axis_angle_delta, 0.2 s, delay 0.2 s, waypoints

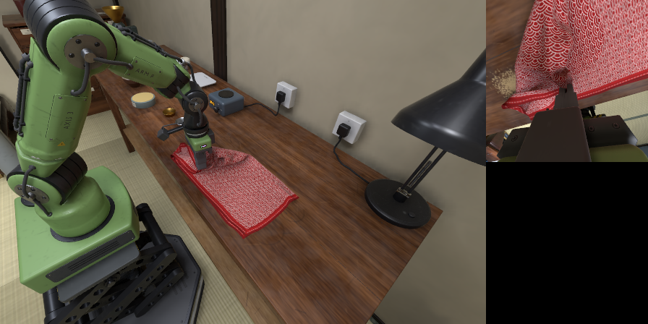R 354 -53 815, 0 0 -100, -18 -98 0, 2. Camera 132 -516 1295, 47 56 -68, 78 -62 3

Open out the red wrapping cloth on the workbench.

position: 2.3 2.5 3.2; rotation: 0.01 -0.28 0.96 0.6; gripper: 0.5
